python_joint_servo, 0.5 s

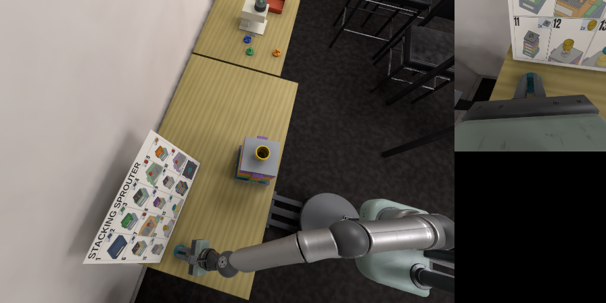R joints -16 68 20 54 97 -20 74, 843 329 27, 78 17 -60, 21 -98 0, 13. Torso joints 425. Base. Camera 743 153 906, 5 -29 -96, -96 -28 4
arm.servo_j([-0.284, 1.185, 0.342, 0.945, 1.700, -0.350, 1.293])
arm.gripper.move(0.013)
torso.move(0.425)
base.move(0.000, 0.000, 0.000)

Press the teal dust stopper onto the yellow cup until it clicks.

arm.servo_j([-0.273, 1.148, 0.355, 0.974, 1.715, -0.366, 1.279])
arm.gripper.move(0.000)
